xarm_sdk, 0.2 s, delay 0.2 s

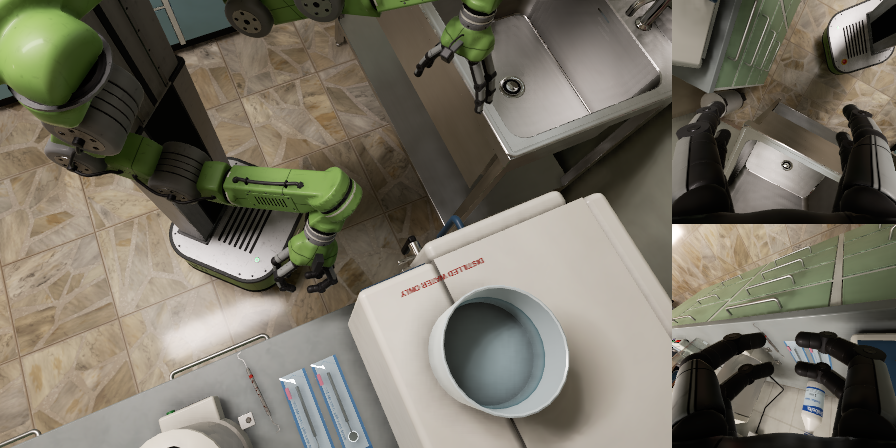R 428 -272 134, -8 -54 -84, 87 38 -33, 28, tips 18 -25 131, 18 19 131, -18 19 131, -18 -19 131. L 573 202 286, 6 -19 -98, -94 32 -12, 126, tips 18 74 147, 18 -74 147, -18 -74 147, -18 74 147. Camera 553 -421 1093, -10 30 -95, 93 38 2
right.set_servo_cartesian([428.4, -272.4, 133.8, -158.6, 25.8, 123.1])
right.set_gripper_position(192)
right.move_thumb(18.4, -25.2, 130.9)
right.move_index(18.4, 19.3, 130.8)
right.move_middle(-18.4, 19.3, 130.8)
right.move_ring(-18.4, -19.3, 130.8)
left.set_servo_cartesian([573.2, 201.8, 286.4, -173.1, -9.1, -110.0])
left.set_gripper_position(850)
left.move_thumb(18.4, 74.0, 146.6)
left.move_index(18.4, -74.1, 146.5)
left.move_middle(-18.4, -74.1, 146.5)
left.move_ring(-18.4, 74.1, 146.5)

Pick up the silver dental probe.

right.set_servo_cartesian([438.9, -371.1, 122.2, -160.9, 13.1, 131.5])
right.set_gripper_position(136)
right.move_thumb(18.4, -19.8, 129.3)
right.move_index(18.4, 13.7, 128.8)
right.move_middle(-18.4, 13.7, 128.8)
right.move_ring(-18.4, -13.7, 128.8)
left.set_servo_cartesian([572.5, 201.2, 286.4, -173.2, -9.1, -110.0])
